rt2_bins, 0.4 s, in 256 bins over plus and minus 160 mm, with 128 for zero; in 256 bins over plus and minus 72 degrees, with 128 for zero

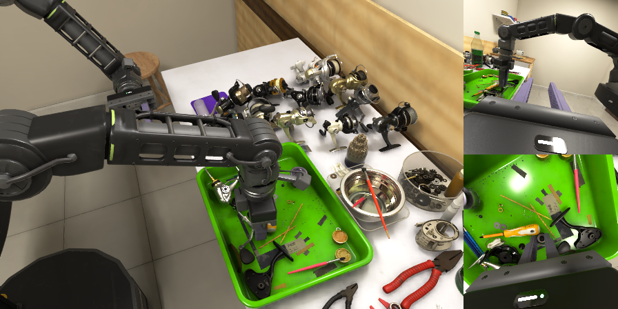R 689 -203 25, 0 0 -100, -20 -98 0, 19. L 499 51 169, 0 -100 0, -100 0 0, 40. Camera 554 -554 660, 17 67 -72, 94 -33 -8

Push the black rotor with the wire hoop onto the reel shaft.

0 128 128 128 128 128 128 254 128 128 128 128 128 128 163
